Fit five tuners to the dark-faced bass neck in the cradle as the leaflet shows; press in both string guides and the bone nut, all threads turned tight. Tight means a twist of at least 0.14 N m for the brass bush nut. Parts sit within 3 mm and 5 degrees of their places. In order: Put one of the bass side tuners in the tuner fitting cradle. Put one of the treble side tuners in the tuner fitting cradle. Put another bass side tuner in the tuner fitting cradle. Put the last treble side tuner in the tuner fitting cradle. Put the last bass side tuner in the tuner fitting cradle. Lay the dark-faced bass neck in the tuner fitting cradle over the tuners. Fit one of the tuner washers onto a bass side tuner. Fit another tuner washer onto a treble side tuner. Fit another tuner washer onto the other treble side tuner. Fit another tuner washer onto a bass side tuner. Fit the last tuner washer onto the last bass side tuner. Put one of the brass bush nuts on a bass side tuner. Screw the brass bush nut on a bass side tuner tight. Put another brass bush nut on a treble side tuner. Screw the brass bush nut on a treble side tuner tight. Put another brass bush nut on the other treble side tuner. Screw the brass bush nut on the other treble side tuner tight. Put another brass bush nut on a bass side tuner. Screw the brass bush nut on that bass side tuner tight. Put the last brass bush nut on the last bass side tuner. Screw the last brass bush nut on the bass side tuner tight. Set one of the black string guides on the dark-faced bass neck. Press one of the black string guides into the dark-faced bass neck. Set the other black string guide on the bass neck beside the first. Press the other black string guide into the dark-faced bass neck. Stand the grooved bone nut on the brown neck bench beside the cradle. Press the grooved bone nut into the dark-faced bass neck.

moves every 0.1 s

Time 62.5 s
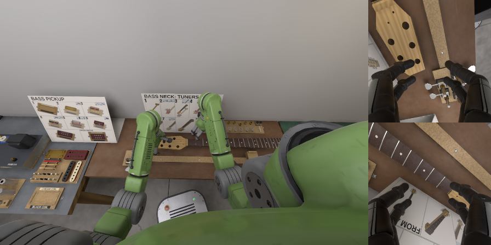C557 R523661340501600500420500440078t518453647i518547647m482547647r482453647e538624269 L461669322499600499468499405057t518537646i518463646m482464646r482537646e450631251 E484557

R564504508501488499500 L563510517501489498500
R565505504500487499500 L563509516501489499500
R564507501500486499500 L563509516501489499500
R564508499500485499500 L561509516501489499500
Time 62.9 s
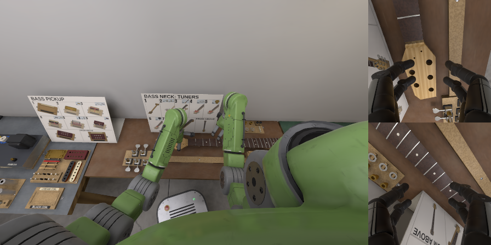C557 R553664343500600500435500424078t518453647i518547647m482547647r482453647e542623269 L491674330499600499486499401057t518537646i518463646m482464646r482537646e459632261 E484557

R563510496501484499500 L557508516501490499500
R563510493501483499500 L549507514502491498500
R563511491500482499500 L538505510502493498500
R562510491500483498500 L525503506501495498500
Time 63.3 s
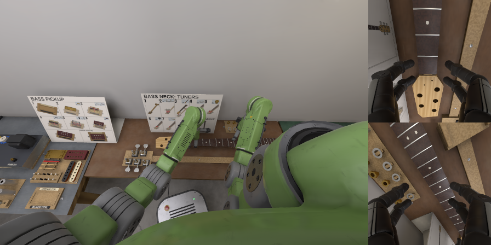C557 R580669340499600500455500410078t518453647i518547647m482547647r482453647e547622271 L510677335499600500498500400057t518537646i518463646m482464646r482537646e469627270 E484557

R562511491500483498500 L511500503
R561511491501483499500 L502499500
R562511491501482499500 L499499499
R561510491500483499500
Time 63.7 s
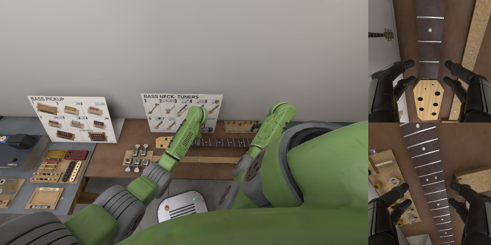C557 R606674337499600500479500402078t518453647i518547647m482547647r482453647e556621277 L511677336500600500499500400057t518537646i518463646m482464646r482537646e471626271 E484557

R556510492500484499500
R549509493500486499500
R538506494501490499500
R525503496501493499500
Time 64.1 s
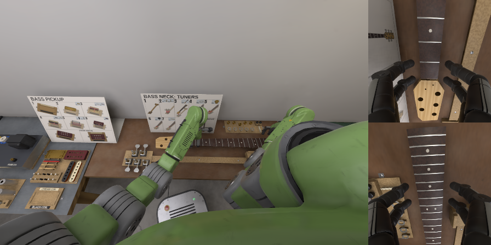C557 R624677335499600500497500400078t518453647i518547647m482547647r482453647e567618282 L511677336500600500499500400057t518537646i518463646m482464646r482537646e470626270 E484557

R512501497
Re501480500 Le501492501
Re500481500 Le501493501
R499498499500500499500
